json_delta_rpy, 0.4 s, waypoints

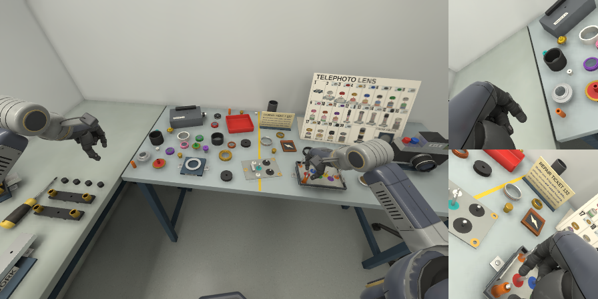R 476 -360 77, 0 0 -100, 100 0 0, 15, tips 15 26 124, 15 68 125, 6 45 66, -10 43 59, -22 40 54. L 560 338 182, -1 0 -100, -100 0 1, 26, tips 15 -18 124, 16 -74 125, 6 -43 75, -10 -41 66, -21 -39 60. Base. Camera 114 -9 592, 70 -8 -71, -11 -99 0

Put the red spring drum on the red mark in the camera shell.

{"right": {"position": {"x": 4.3, "y": -30.0, "z": 83.3}, "rotation": {"roll": -0.1, "pitch": 0.1, "yaw": 8.2}, "thumb": {"thumb_x": 0.1, "thumb_y": -0.3, "thumb_z": 0.0}, "index": {"index_x": -0.2, "index_y": 0.5, "index_z": -0.3}, "middle": {"middle_x": 0.1, "middle_y": -1.1, "middle_z": 6.3}, "ring": {"ring_x": 0.1, "ring_y": -2.1, "ring_z": 5.0}, "little": {"little_x": 0.8, "little_y": -1.2, "little_z": 5.1}}, "left": {"position": {"x": 46.2, "y": -75.5, "z": -74.2}, "rotation": {"roll": 0.0, "pitch": -0.3, "yaw": 0.0}, "grip": 0.13, "thumb": {"thumb_x": -0.1, "thumb_y": -6.3, "thumb_z": -1.0}, "index": {"index_x": 0.0, "index_y": 4.7, "index_z": -1.0}, "middle": {"middle_x": 0.0, "middle_y": 0.0, "middle_z": -1.0}, "ring": {"ring_x": 1.0, "ring_y": 0.0, "ring_z": 0.0}, "little": {"little_x": 0.0, "little_y": 0.0, "little_z": -1.0}}}
